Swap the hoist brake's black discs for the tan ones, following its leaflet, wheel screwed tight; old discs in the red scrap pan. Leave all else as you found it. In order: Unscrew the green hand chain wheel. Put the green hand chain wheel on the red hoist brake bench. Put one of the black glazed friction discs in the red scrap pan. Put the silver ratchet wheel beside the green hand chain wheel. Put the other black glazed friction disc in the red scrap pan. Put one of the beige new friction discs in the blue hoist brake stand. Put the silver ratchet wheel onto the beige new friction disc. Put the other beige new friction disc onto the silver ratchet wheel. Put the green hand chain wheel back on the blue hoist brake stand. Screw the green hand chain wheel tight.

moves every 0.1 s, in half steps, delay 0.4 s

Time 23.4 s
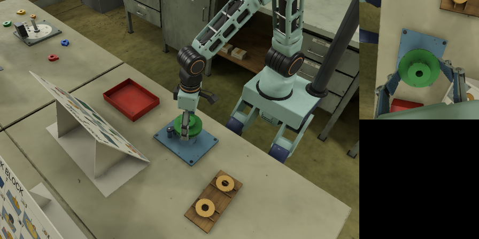C548 R513684409500600500486500401101e577565445

R499498498501396502500
R499498498501398502500
R501498498501396502500
R501498498501396502500
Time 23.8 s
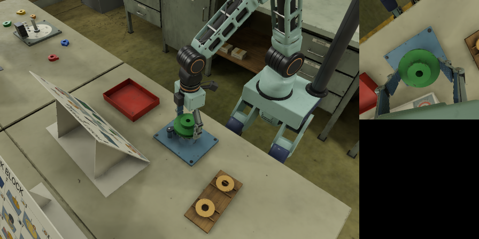C548 R513684409500600500559500419101e576565447

R501498498501398502500
R501498496501398502500
R501498496501396504500
R501498498499398504500
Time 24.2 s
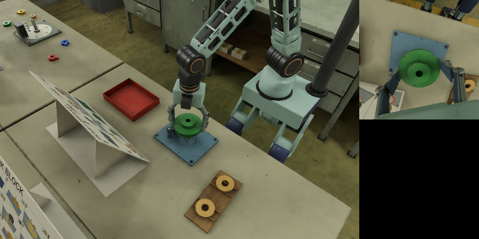C548 R513684409501600499599499485101e575566449

R501498498499396504500
R502498499499398504500
R502498499499402504500
R502498499498416501500
